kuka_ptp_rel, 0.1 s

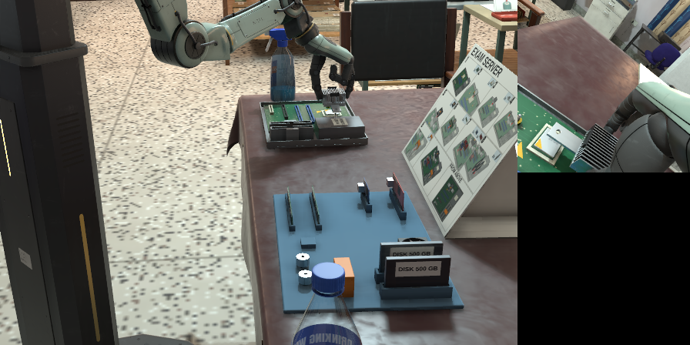R joints -2 17 84 -27 -73 46, 684 -54 866, 1 -2 -100, 74 -67 2, 33, tips 19 20 149, 19 88 150, 8 55 76, -13 51 67. Torso joints 730. Base. Camera -669 -1157 1398, 64 66 -40, 71 -70 -2

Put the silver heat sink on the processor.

PTP_REL {A1 -1.16, A2 2.30, A3 -3.92, A4 -0.76, A5 0.88, A6 1.89}
GRIP(17.0)
